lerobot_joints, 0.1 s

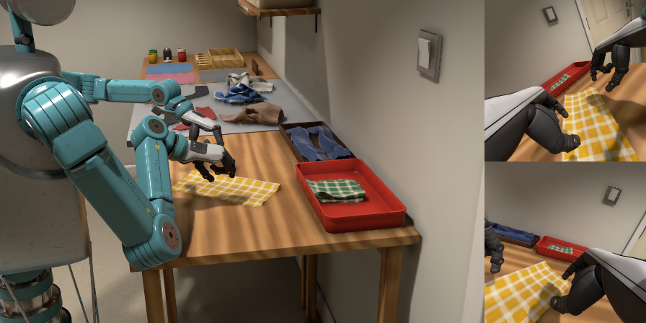R joints 32 14 -52 127 -27 -106 88, 485 -92 76, 45 20 -87, 72 -65 23, 24, tips 15 20 124, 15 74 125, 7 43 74. L joints 73 39 -73 103 68 -45 23, 525 40 74, -7 -31 -95, -73 66 -16, 24, tips 15 -20 124, 15 -74 125, 7 -43 74. Torso joints 243. Base. Camera -123 -1186 603, 49 79 -37, 84 -53 -3
{"right_j1.pos": 32.2, "right_j2.pos": 13.6, "right_j3.pos": -51.6, "right_j4.pos": 127.3, "right_j5.pos": -27.2, "right_j6.pos": -105.9, "right_j7.pos": 88.2, "right_grip.pos": 25, "right_thumb_x.pos": 14.7, "right_thumb_y.pos": 19.9, "right_thumb_z.pos": 124.4, "right_index_x.pos": 15.2, "right_index_y.pos": 73.6, "right_index_z.pos": 125.3, "right_middle_x.pos": 6.5, "right_middle_y.pos": 43.4, "right_middle_z.pos": 74.0, "left_j1.pos": 72.7, "left_j2.pos": 38.9, "left_j3.pos": -72.9, "left_j4.pos": 103.1, "left_j5.pos": 68.0, "left_j6.pos": -45.2, "left_j7.pos": 22.8, "left_grip.pos": 25, "left_thumb_x.pos": 14.9, "left_thumb_y.pos": -19.9, "left_thumb_z.pos": 124.3, "left_index_x.pos": 15.4, "left_index_y.pos": -73.8, "left_index_z.pos": 125.5, "left_middle_x.pos": 6.6, "left_middle_y.pos": -43.5, "left_middle_z.pos": 74.4, "t1.pos": 242.9, "forward.pos": 0.0, "left.pos": 0.0, "turn_left.pos": 0.0}

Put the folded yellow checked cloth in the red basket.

{"right_j1.pos": 32.1, "right_j2.pos": 8.4, "right_j3.pos": -51.0, "right_j4.pos": 122.4, "right_j5.pos": -28.8, "right_j6.pos": -108.7, "right_j7.pos": 91.0, "right_grip.pos": 25, "right_thumb_x.pos": 14.8, "right_thumb_y.pos": 19.6, "right_thumb_z.pos": 124.4, "right_index_x.pos": 15.1, "right_index_y.pos": 73.3, "right_index_z.pos": 125.3, "right_middle_x.pos": 6.5, "right_middle_y.pos": 43.6, "right_middle_z.pos": 73.5, "left_j1.pos": 74.4, "left_j2.pos": 34.0, "left_j3.pos": -73.6, "left_j4.pos": 93.3, "left_j5.pos": 79.4, "left_j6.pos": -46.5, "left_j7.pos": 9.9, "left_grip.pos": 25, "left_thumb_x.pos": 15.0, "left_thumb_y.pos": -19.6, "left_thumb_z.pos": 124.3, "left_index_x.pos": 15.4, "left_index_y.pos": -73.9, "left_index_z.pos": 125.4, "left_middle_x.pos": 6.6, "left_middle_y.pos": -43.7, "left_middle_z.pos": 74.1, "t1.pos": 242.8, "forward.pos": -0.1, "left.pos": -0.2, "turn_left.pos": 0.0}
